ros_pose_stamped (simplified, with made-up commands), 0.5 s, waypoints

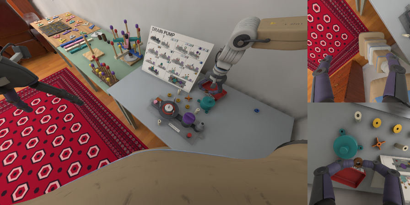R 388 -383 94, 0 1 -100, 65 76 0, 16, tips 0 -18 129, 0 15 130. L 268 239 310, 0 0 -100, 0 -100 0, 126, tips 0 75 146, 0 -74 147. Base. Camera 68 -42 567, 53 -6 -84, -15 -99 -2
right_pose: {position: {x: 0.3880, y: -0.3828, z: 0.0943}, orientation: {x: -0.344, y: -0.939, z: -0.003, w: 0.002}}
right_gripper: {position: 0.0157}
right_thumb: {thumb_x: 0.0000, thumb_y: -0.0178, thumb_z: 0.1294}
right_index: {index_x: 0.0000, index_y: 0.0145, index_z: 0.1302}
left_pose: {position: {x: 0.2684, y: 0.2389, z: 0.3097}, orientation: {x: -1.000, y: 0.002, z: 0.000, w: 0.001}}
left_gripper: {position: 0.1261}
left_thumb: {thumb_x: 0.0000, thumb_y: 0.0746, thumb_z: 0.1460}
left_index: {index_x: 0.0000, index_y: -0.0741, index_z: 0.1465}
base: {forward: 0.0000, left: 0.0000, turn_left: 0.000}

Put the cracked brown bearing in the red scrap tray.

right_pose: {position: {x: 0.4442, y: -0.4880, z: 0.0544}, orientation: {x: -0.540, y: -0.842, z: -0.003, w: -0.005}}
right_gripper: {position: 0.0010}
right_thumb: {thumb_x: 0.0000, thumb_y: -0.0132, thumb_z: 0.1274}
right_index: {index_x: 0.0000, index_y: 0.0069, index_z: 0.1268}
left_pose: {position: {x: 0.2689, y: 0.2395, z: 0.3096}, orientation: {x: -1.000, y: 0.001, z: 0.000, w: 0.001}}
base: {forward: 0.0000, left: -0.0001, turn_left: 0.000}
